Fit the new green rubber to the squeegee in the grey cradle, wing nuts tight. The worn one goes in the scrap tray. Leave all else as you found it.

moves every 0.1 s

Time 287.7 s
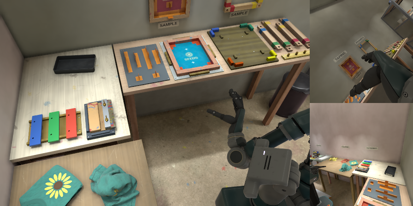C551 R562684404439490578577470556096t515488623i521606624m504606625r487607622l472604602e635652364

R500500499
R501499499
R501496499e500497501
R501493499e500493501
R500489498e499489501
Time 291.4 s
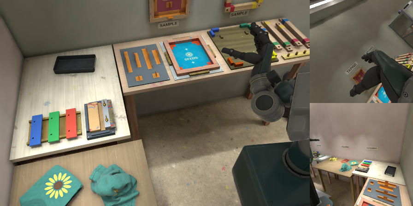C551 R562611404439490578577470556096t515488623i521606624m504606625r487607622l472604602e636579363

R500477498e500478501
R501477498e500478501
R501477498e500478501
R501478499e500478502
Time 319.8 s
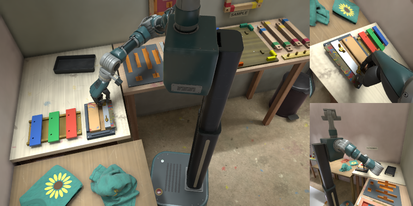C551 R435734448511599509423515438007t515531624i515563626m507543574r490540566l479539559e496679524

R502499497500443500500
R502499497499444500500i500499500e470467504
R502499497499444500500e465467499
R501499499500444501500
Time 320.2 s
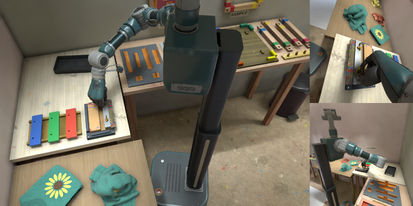C551 R435734447503599514479514403007t515531624i515563626m507543574r490540566l479539559e485667526

R502500499500442501500
R503500499500441500500
R503499499500440500500i500499499
R502500500500440500500e470496473
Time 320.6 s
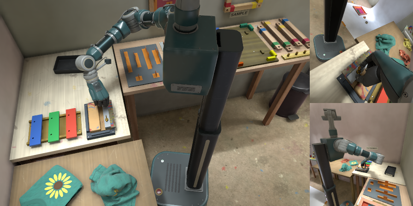C551 R435734447492599512556514419007t516531624i515562626m507543574r490540566l479539559e473666518

R502500500500440500500t499501501
R502499500500441500500
R502500500501441501500e474487474
R501500500501441501500t499501500
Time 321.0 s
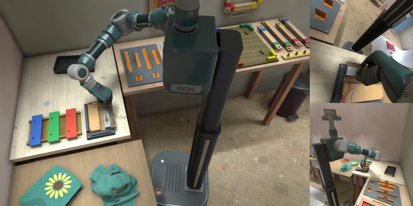C551 R435734447486599500599514497007t515531625i515562625m507543574r490540566l479539559e462663508

R500500500501441501500
R501498500500448500500t499501499e485489483
R501494500
R501494499i500500501
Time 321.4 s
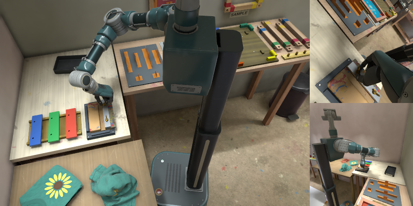C551 R435733447488599493585514551007t515531625i515562625m507543574r490540566l479539559e456658502

hold
hold
R501496499500503500500i500499500
R501492499500505500500
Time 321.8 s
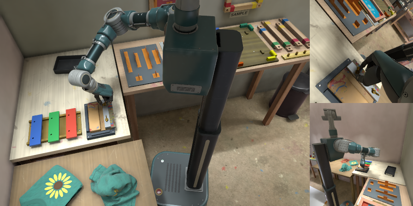C551 R435732448488599493587514548007t515531624i515562626m507543574r490540566l479539559e456657502

R501490499500506500500
R501490498500510500500
R501493498500527500500t501500500
R501496498500546500500
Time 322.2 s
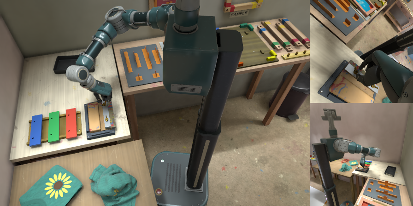C551 R435729447486599496596514523006t515532624i515562626m507543574r490540566l479539559e457657504

R501498499500557499500e517507521
R501497498500559499500
R500498498500559500500
R500499498500559500500
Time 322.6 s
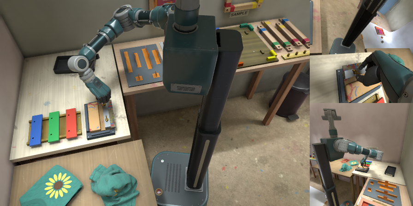C551 R435728447488599508583514445006t515532624i515562626m507543574r490540566l479539559e465660513

R500499498500559500500e528502529
R500499498500559500500
R500500498499559500500
R500500499499559500500
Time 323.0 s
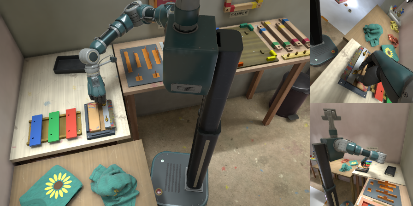C551 R435728447498599514515514402006t515532624i515562626m507543574r490540566l479539559e477661524

R501500498499558500500e531509518
R500499498500557500500e534526509
R500500498500556500500e538542499
R500500500500557500500e533541493
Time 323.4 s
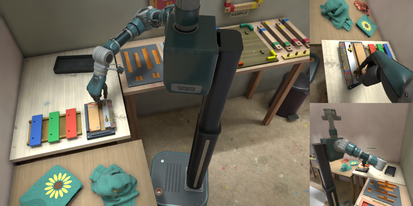C551 R435728447509599511441514420006t515532624i515562626m507543574r490540566l479539559e490670528

R500501500500558500500
R500502500500558500500
R500510500501548500500
R500518499501532500500
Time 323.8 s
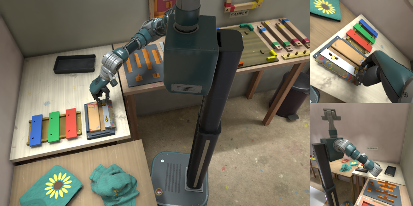C551 R435729447513599503405514474006t515532624i515562626m507543574r490540566l479539559e497683522

R500517499501504500500
R501510498501477500500
R501503499501457501500
R502500498500447501500
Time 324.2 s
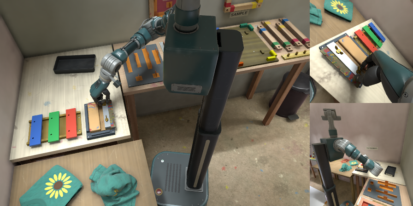C551 R435734447513599507412514456006t515532624i515562626m507543574r490540566l479539559e497681523

R502499498500443501500
R502499497500444500500i500500499e475470508
R502499497500444500500e466465503
R502499498500444500500t498500500
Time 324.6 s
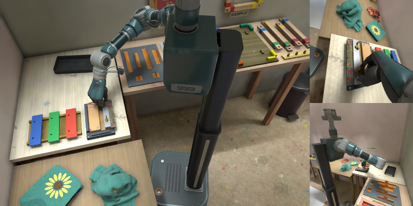C551 R435734447504599514468515406006t516532624i515563625m507543574r490540566l479539559e487669526

R502499499500443500500t499500500
R503499499499442500500i500499500e471495481
R503499499499440500500
R502500499500440500500
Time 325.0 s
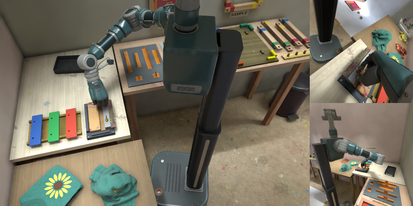C551 R435734447492599511555514418007t515531624i515563625m507543574r490540566l479539559e475665520

R502500499500440500500
R502499500500441501500t499500500e472494472
R502500500500441501500
R502500500501440501500e474485474
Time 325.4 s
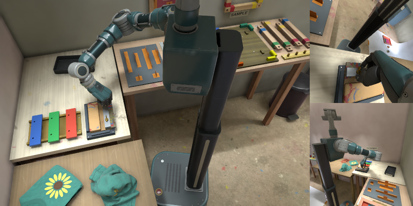C551 R435734447486599501598514485007t515531625i515562625m507543574r490540566l479539559e464663509

R501500500501440500500i500499500
R500500500501441501500
R501500500500454500500
R501499499500475500500
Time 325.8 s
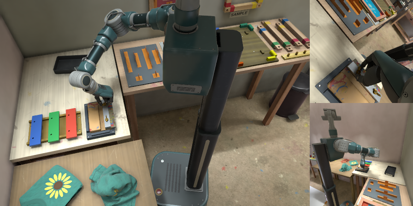C551 R435734447488599493586514549007t515531625i515562626m507543574r490540566l479539559e457659502

R501500499
hold
hold
R501489498500509500500e499494503
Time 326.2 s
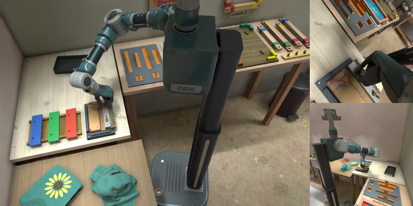C551 R435734447489599492583514554007t515531625i515562626m507543574r490540566l479539559e456658501

R501481498500519500500t498502499
R501482499500536500500
R502492499500550500500t500501500i500501500
R501497498500558500500t501499500e517508521
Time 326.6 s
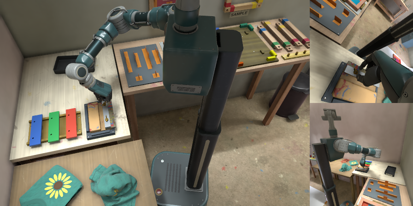C551 R435729447486599500599514503005t514532624i515562625m507543574r490540566l479539559e459658506

R500497498500559500500
R500498498500559499500t501499500
R500499498500559499500e526504528
R500499498500559500500
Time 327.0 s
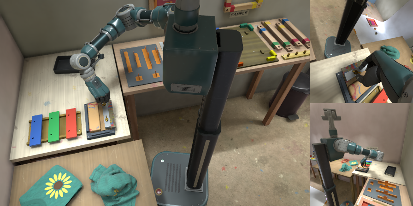C551 R435728447490599510576514437007t515531624i515562625m507543574r490540566l479539559e468660516

R500499498500559501500
R500500498499559500500
R500500499499559500500e528498524
R500500498499558500500e530508518
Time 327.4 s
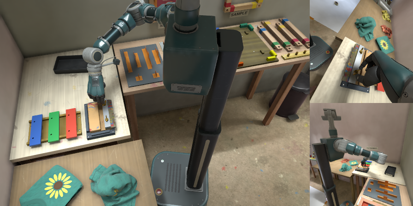C551 R435728448501599514495514401007t515531624i515563625m507543574r490540566l479539559e480661526

R500499498500556500500e535527509
R501499498500556500500e539544499
R500500500500557500500e533541493
R500501500500558500500
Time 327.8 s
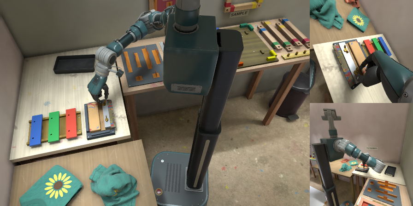C551 R435728447511599509426514434007t515531624i515563625m507543574r490540566l479539559e493674527

R499502500501558500500
R500510500501548500500
R500519499501532500500
R501518499501504501500
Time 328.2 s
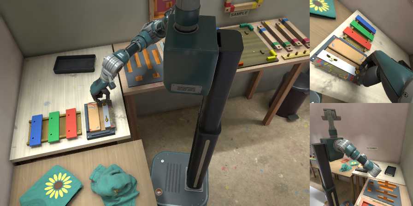C551 R435732447514599502403514483007t515531624i515563625m507543574r490540566l479539559e497685520

R501510498501478501500
R501502499501457501500
R501500498500446500500
R501499498500443500500
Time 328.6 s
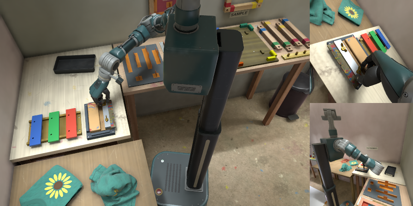C551 R435734447510599510428514432007t516531624i515563626m507543574r490540566l479539559e495678525

R502499498500444501500i500499500e476471508
R502499497500444501500e468466503
R502499498500444500500e466471496
R502499499500444500500
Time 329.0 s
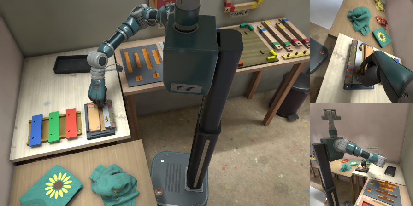C551 R434734447501599515487515402007t516531624i515563626m507543574r490540566l479539559e484666526

R503500499500442500500
R503499499500440500500t498501501
R502500499500440500500
R502500499500440500500e469496471
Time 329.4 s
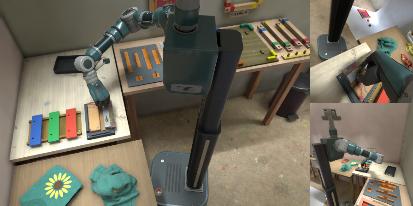C551 R435734447490599510570514430007t515531625i515563626m507543574r490540566l479539559e472665517

R502500500501440500500i500499499
R502500500501440500500t499501499e473491472
R501500500501441501500e475487474
R501500500500441501500
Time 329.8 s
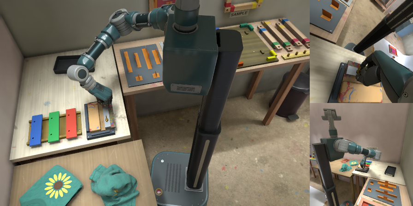C551 R435734447486599501599514495007t515531625i515562625m507543574r490540566l479539559e461661507

R501500500500441500500e481487479
R501494500501457500500t500501499i500499500
R501484499501487500500
R501481499500519500500t499502499
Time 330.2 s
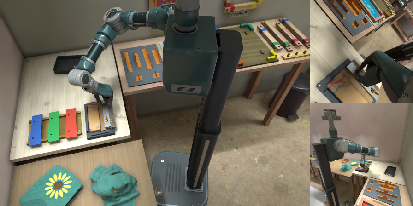C551 R435730447488599494588514545006t515532624i515562625m507543574r490540566l479539559e456657502

R501487499500543500500t499501500i500500501
R501495498500555500500
R501498497500559499500t501499500i500501500
R500498498500559500500t501499500
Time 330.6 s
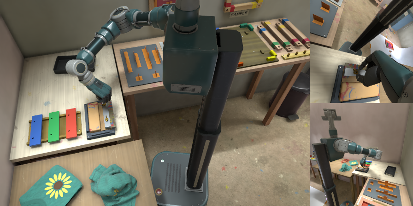C551 R435728447487599504595514473006t515532624i515562626m507543574r490540566l479539559e462659509

R500498498500559500500
R500499498500559500500
R500499498499559500500
R500500499499559500500e530499528
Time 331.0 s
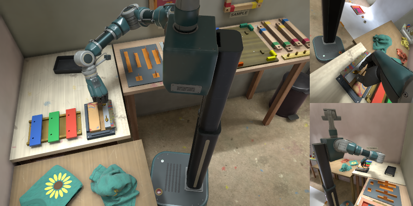C551 R435728447494599513545514412006t515531624i516562625m507543574r490540566l479539559e473662520

R500500499500559500500
R500500498500559500500e529503520
R500499497499558500500e535521513
R500499499499556500500e536531506
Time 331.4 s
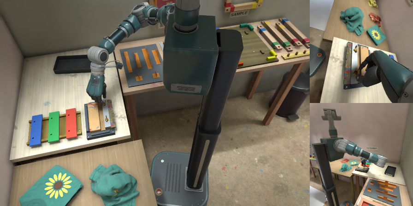C551 R435728447505599513466514407006t515531624i516562625m507543574r490540566l479539559e485665528

R500500500500555500500
R500500500501555500500
R499501499501557500500
R500505499500554500500
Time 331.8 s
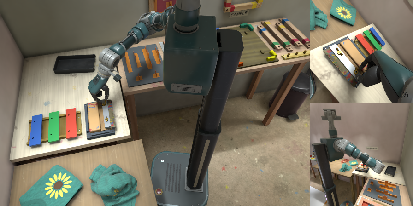C551 R434728447513599506411514457006t515531624i516562625m507543574r490540566l479539559e493675526

R500513500500542501500
R501519500501522500500
R501515499501493500500
R501507498501469500500
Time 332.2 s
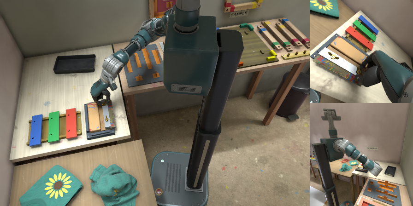C551 R435734447514599504405514472006t515531624i516562625m507543574r490540566l479539559e496682522

R501501498501453501500
R502500498500446501500
R502499497500443501500e476462512
R502499497500443500500i500499500e464453507
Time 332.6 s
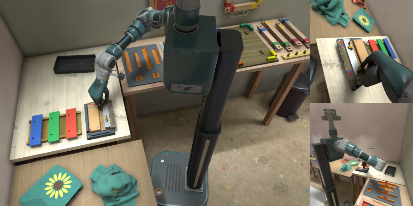C551 R435734447507599513449514415007t516531624i515563625m507543574r490540566l479539559e491671527

R501499499500445500500e463459499
R501499499500448500500
R502499499500446500500
R503500499500443500500
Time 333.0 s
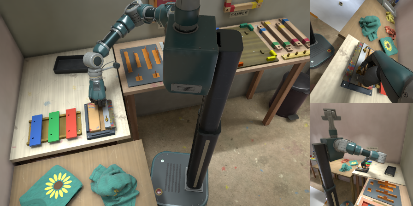C551 R434734447498599515511515402007t516531624i515563625m507543574r490540566l479539559e478661524

R503500499500441500500t498500501
R503500499500440500500e471498473
R502500500500440500500
R502500500500440500500t498501500i500499500
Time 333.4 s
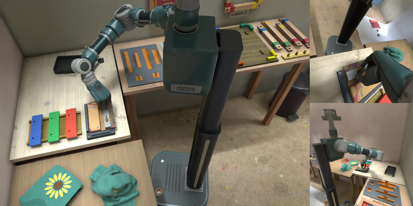C551 R435734447488599508580514442007t515531625i515563625m507543574r490540566l479539559e466660514

R502500500500441500500e475493471
R501500500501441501500i500499500
R501500500501441501500t499501499
R501500500501441500500
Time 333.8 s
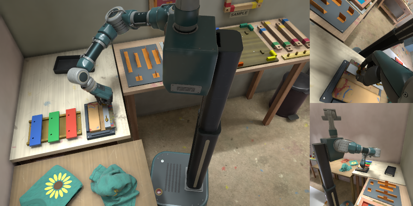C551 R435734447486599496595514529007t514531625i515562626m507543574r490540566l479539559e458657504

R500500499501457500500
R501500499500479500500
Rt500501500
hold
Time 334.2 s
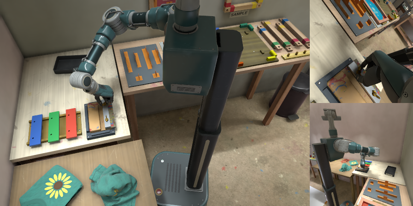C551 R435734448488599492582514555007t514531624i515562626m507543574r490540566l479539559e455656501

R501499498
R501492498500506500500
R501482498500515500500t500502500e500491506
R501481498500530500500t500502499i500501500
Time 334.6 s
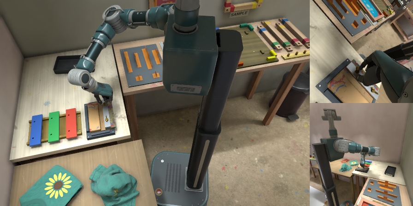C551 R435730447487599494589514543005t515532624i515562625m507543574r490540566l479539559e455654502

R501489498500546500500t500500499
R501496498500556500500t500499500
R501498499500559500500e520508525
R501498498500559500500
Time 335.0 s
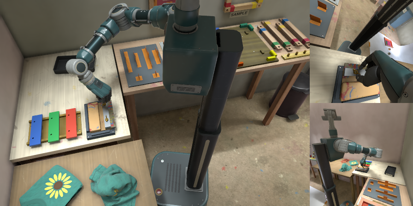C551 R435728447486599505594515469007t515531624i515562625m507543574r490540566l479539559e461656510

R500499498500559499500e525503529
R500499498499559499500
R499499498499559500500
R500500499500559500500
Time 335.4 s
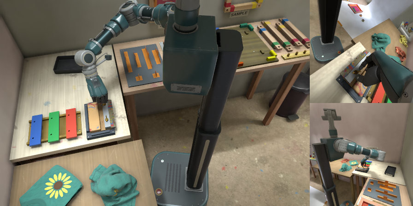C551 R435728447493599512550514415007t515531624i515562625m507543574r490540566l479539559e472658521

R500499499500558500500e527497524
R501500498500556500500e526501520
R501500498499554501500e530517513
R501500498499554500500e536536506
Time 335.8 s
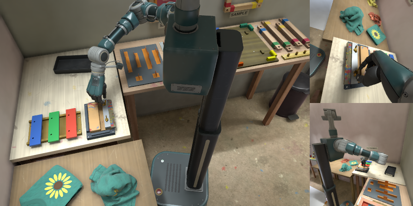C551 R435728447505599513466514407007t515531624i515562625m507543574r490540566l479539559e483660529

R500499499500557500500e539550496
R499500500500559500500e532549488
R499502501501560500500
R499506501501553500500
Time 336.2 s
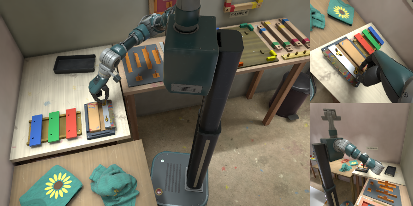C551 R435728447513599505409514461007t515531624i515562625m507543574r490540566l479539559e495678525

R500515499500539500500
R501519499500516500500
R502514499501488500500
R501506499501465501500
